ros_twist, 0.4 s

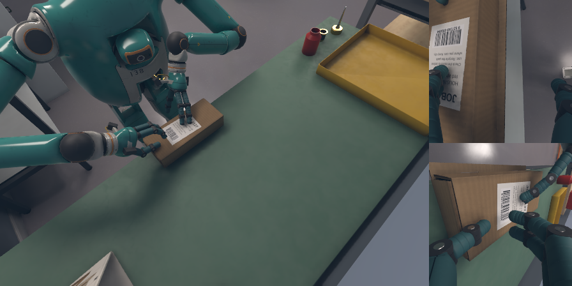R 376 -156 85, 11 76 -63, 3 64 77, 23, tips 0 -21 146, 12 18 147, -12 18 146. L 308 -35 33, 32 -52 -79, -89 12 -44, 126, tips 0 75 145, 12 -73 147, -12 -81 143. Base. Camera 812 -308 716, -40 35 -85, 72 69 -6

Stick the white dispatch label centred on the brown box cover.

right_twist: {linear: {x: 0.072, y: -0.083, z: 0.106}, angular: {x: 0.00, y: -0.01, z: -0.46}}
right_gripper: {position: 0.065}
right_thumb: {thumb_x: 0.000, thumb_y: -0.008, thumb_z: -0.005}
right_index: {index_x: 0.000, index_y: 0.009, index_z: -0.003}
right_middle: {middle_x: 0.000, middle_y: 0.009, middle_z: -0.001}
left_twist: {linear: {x: -0.007, y: -0.082, z: 0.016}, angular: {x: 0.00, y: 0.00, z: 0.00}}
left_gripper: {position: 0.117}
left_thumb: {thumb_x: 0.000, thumb_y: 0.000, thumb_z: 0.000}
left_index: {index_x: 0.000, index_y: -0.003, index_z: 0.000}
left_middle: {middle_x: 0.000, middle_y: 0.013, middle_z: 0.004}
cmd_vel: {linear: {x: 0.000, y: 0.000}, angular: {z: 0.000}}
